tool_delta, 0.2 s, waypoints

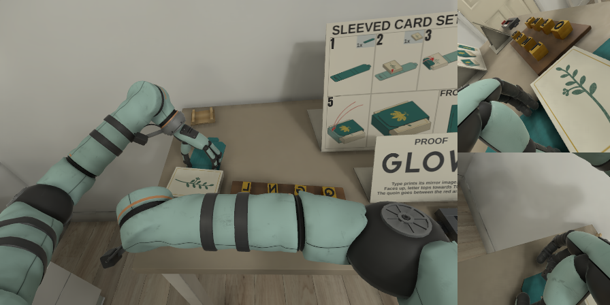R -188 442 241, -1 100 2, -41 -2 91, 28, tips 13 11 90, 13 67 91, 5 36 62. L -114 427 392, 0 99 -12, -98 2 19, 55, tips 13 -5 105, 18 -73 105, 3 -73 105. Base. Head 22 30. Camera 441, -7 70 71, 99 10 0

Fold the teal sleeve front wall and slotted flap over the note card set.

R496506503500500500499t500500500i500500500m500500501 L499501509500501500499t499498499i500500500m499498501 B500500500
